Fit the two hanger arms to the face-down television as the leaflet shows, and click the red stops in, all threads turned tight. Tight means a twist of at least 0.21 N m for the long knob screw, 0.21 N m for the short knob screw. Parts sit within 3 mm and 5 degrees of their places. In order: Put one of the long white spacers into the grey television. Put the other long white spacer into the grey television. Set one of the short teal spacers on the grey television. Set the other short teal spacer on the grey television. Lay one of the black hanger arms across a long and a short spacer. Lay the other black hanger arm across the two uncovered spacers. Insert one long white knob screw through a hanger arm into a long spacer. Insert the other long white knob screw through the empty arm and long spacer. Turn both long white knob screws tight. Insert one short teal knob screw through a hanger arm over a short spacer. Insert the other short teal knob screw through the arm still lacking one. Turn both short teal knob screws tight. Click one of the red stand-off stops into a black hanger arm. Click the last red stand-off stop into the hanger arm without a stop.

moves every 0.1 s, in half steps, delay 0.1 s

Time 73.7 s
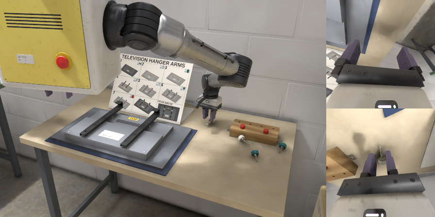C527 R551674564500600500418500557026e559589492 L376648573500600500403500523094e308563549

hold
hold
R500512500
R500526500
R498534498
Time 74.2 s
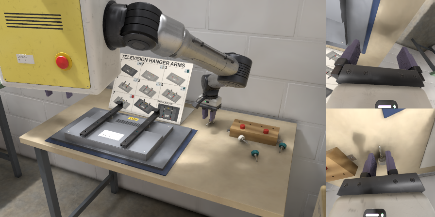C527 R551676564500600500418500557026e558591493 L376648573500600500403500523094e308563549

R500536498502502498500
R502530498
R500520500500500500500
R500510502
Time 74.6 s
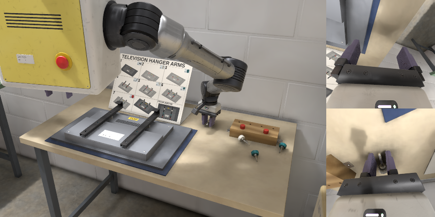C527 R551683563500600500418500557026e555594494 L376648573500600500403500523094e308563549

hold
hold
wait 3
R502500500
hold
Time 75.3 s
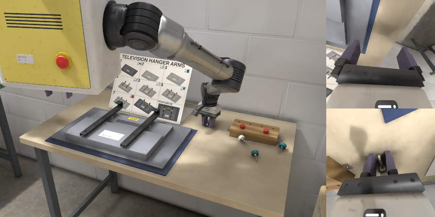C527 R551683563500600500418500557026e555594494 L376648573500600500403500523094e308563549

hold
hold
R500500500500500500474
hold
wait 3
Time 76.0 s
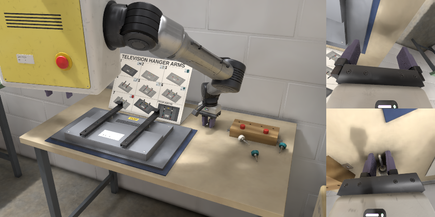C527 R551683563500600500418500557018e555594494 L376648573500600500403500523094e308563549

hold
hold
hold
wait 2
R500478500 L521496494498496500460
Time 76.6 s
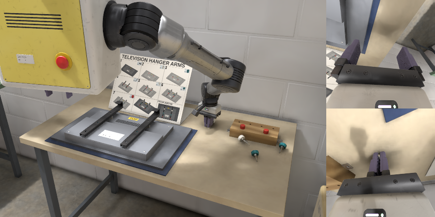C527 R551683563500600500418500557004e555594494 L376648573500600500403500523094e308563549

R500454500e525470492 L543494485496492502460
R502426500 L572490477492488501460
R498408498502498498500 L591488471490484501500e561514545
R488400493506492496500 L599486465490482501460e571516548
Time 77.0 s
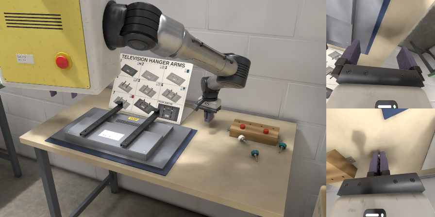C527 R551671563501600501418500557004e562586490 L388646569499600496401500516084e318565556

R479402488510488495500 L603484466490482501468e577516546
R461416479519480489500 L601484466490482499500
R444434470529470484500 L601484468490482499500
R427464462535462485500 L601486466488482499500
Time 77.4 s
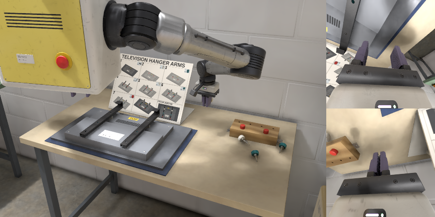C527 R544651560507599513411500546004e569577481 L410642561500599488400500502048e335570564

R417488460541458485500 L601486466488482499500
R413498459545456489500 L601484466490482499500e587516523
R411498457547456494500 L601484466490480499500e589514519
R413496457548456496500 L603486468490482497500e587518511
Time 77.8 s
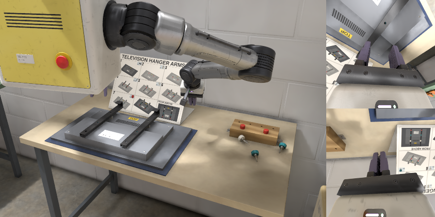C527 R526648551508588546401500516004e571579470 L432639553502598480401500487048e355574569

R409494457548456500500 L603486468490482497500e586520505
R407492457548458504500 L601484466488482497500e586516501
R409492457548458508500 L601484468490482495500e585516496
R409492457547456512500 L603484468490482495500e585516492
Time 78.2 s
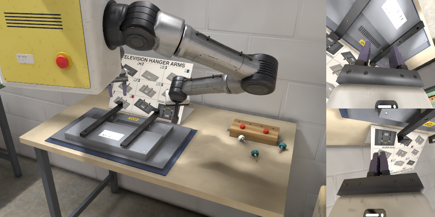C527 R506647542488566574401500484004e570585459 L455636546507596472404499473048e374578569

R415492457543460513500 L603486468490482495500e583514488
R434494465533468511500 L601484468490482495500e581512484
R456496475521478508500 L592486471492482495500e576510482
R479498488512488505500 L574488478494486496500
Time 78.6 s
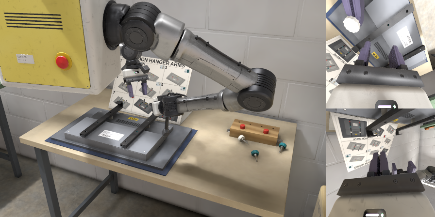C527 R489645533462542582409500458004e566592451 L477632538514593467408500460048e392581565

R494500498 L549492484496490498500
L525496494
R500500502
hold
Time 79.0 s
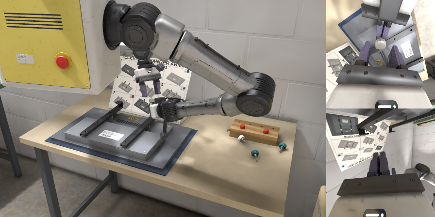C527 R488645533458538582411500455004e566592450 L487631535517592466411500455048e398581564

L498500500
hold
hold
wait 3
L502516494
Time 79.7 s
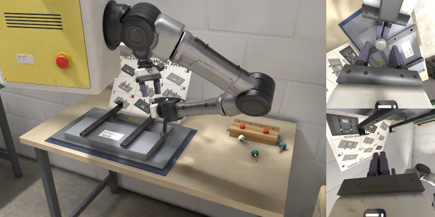C527 R488645533458538582411500455004e566592450 L486631535517592466411500455048e398581564

L507530487
L507532485
L507524490
L502514496
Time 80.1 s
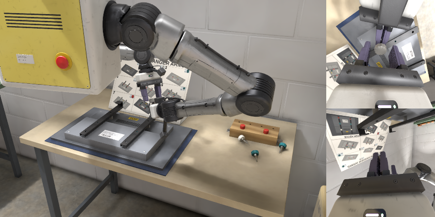C527 R488645533458538582411500455004e566592450 L487636533517592466411500455048e399585561

hold
hold
hold
L500500500498500500460
L500500500498500500460
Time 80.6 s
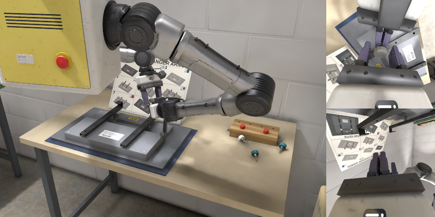C527 R488645533458538582411500455004e566592450 L488637533517592466411500455048e399585561

L500500500500500500460
hold
L500500500500500500460
hold
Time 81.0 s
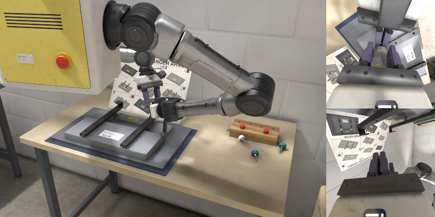C527 R488645533458538582411500455004e566592450 L488637533517592465411500455029e399585561

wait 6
R500500500500500500522
hold
hold
hold
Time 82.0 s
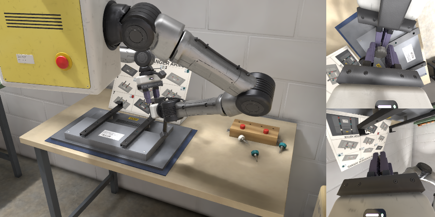C527 R488645533458538582411500455004e566592450 L488637533517592465411500455027e399585561

hold
hold
hold
hold
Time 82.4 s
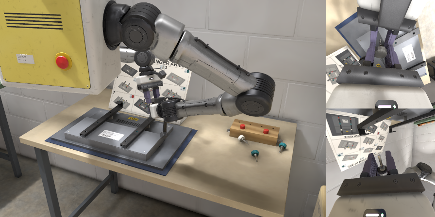C527 R488645533458538582411500455026e566592450 L488637533517592465411500455027e399585561

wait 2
R510492481
R523484464498500500500 L500500502502500500500
R553488458490500495500 L498504506506500502500
R581496464481500490500 L493510513510500505500
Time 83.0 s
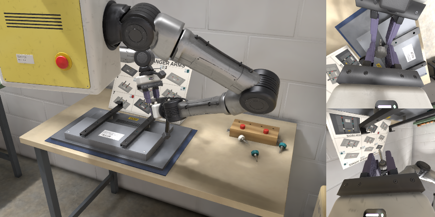C527 R493643526459542581411500455026e570585445 L487638533517593467411500455027e399585561

R598506481473500486500 L488516525517500507500
R601516494469500484500 L483520533523500512500
R594520501471502484500 L483520533523500514500
R586518501473502486500 L483520533523500512500
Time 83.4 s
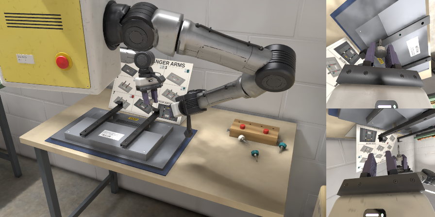C527 R512645523464560572411500455026e575570444 L485641539511597479411500455027e400583562

R580518500473500486500 L484522529521500510500e512482505
R574516500475500488500 L486524525519500510500e512486501
R572516500477502488500 L488526523517500509500
R572516500477502488500 L491526515513500507500
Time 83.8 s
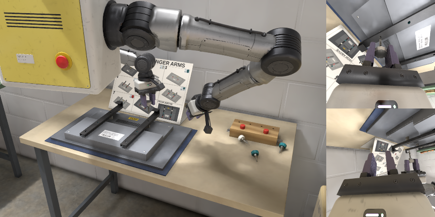C527 R532649523472577557410500456026e578558446 L481647546502600496411500455027e403580562

R572516500475502488500 L493526508508500505500
R574514500475500488500 L498522504
R584516498473500486500 L500516502
R596518499469500484500
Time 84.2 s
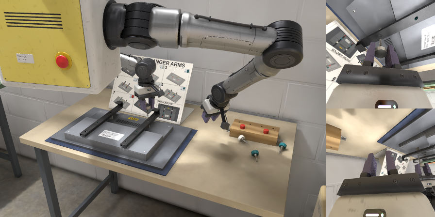C527 R549653523481589541410500457026e578555448 L480652547500600500411500455027e404582561

R600518500467500483500
R602518500467502483500
R604524498467502483500e501506544
R602532498467500483500e498512556
